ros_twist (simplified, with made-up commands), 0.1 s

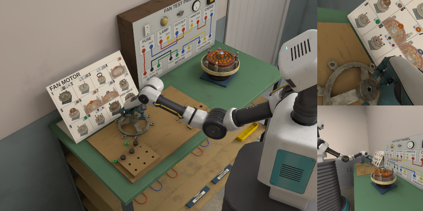R 681 -184 51, 0 0 -100, 98 22 0, 32, tips 16 15 109, 15 80 109, 6 44 74, -10 41 66, -21 39 59. Base. Camera 56 702 1098, 36 -65 -67, -89 -45 -4

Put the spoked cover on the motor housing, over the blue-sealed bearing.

twist: {linear: {x: 0.000, y: 0.000, z: 0.000}, angular: {x: 0.00, y: 0.00, z: 0.00}}
gripper: {position: 0.032}
thumb: {thumb_x: 0.000, thumb_y: 0.000, thumb_z: 0.000}
index: {index_x: 0.000, index_y: 0.000, index_z: 0.000}
middle: {middle_x: 0.000, middle_y: 0.000, middle_z: 0.000}
ring: {ring_x: 0.000, ring_y: 0.000, ring_z: 0.000}
little: {little_x: 0.000, little_y: 0.000, little_z: 0.000}
cmd_vel: {linear: {x: 0.000, y: 0.000}, angular: {z: 0.00}}
